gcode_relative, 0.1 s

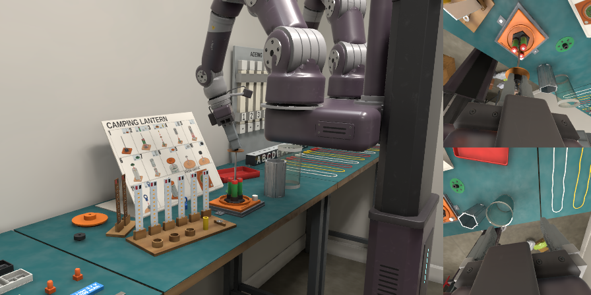R 323 -433 254, 0 0 -100, 0 -100 0, 94. L 345 -44 198, -32 -19 -93, 51 -86 0, 15. Base. Camera -304 978 407, 56 -81 -18, -82 -57 2

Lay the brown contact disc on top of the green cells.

T2 G91 G1 X-0.4 Y0.5 Z-8.1 A0.0 B0.0 C0.0 S0.0
